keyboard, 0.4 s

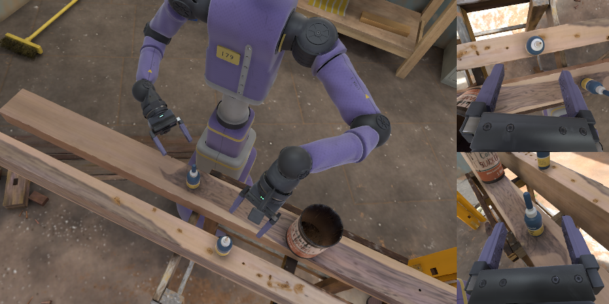R -51 756 458, 56 23 -80, -82 5 -57, 68. L 124 674 228, -36 86 -36, -75 -4 66, 68. Camera 1760, 10 86 50, 99 -12 0

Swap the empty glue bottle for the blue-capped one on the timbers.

R> d17 f13 s6 k2 e1 j1 L> a10 f24 w2 k3 q2
